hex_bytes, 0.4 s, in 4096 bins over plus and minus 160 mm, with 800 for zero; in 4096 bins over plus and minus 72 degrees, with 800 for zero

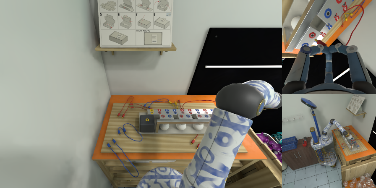R 494 517 488, -15 79 60, -20 -62 76, 0, tips 0 -5 134, 7 3 135, -7 3 135. Base. Head 0 40. Camera 1602, 0 64 76, 100 0 0

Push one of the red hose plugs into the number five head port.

8087EF80F800800800FF8800800800800800800800800800800800800800800
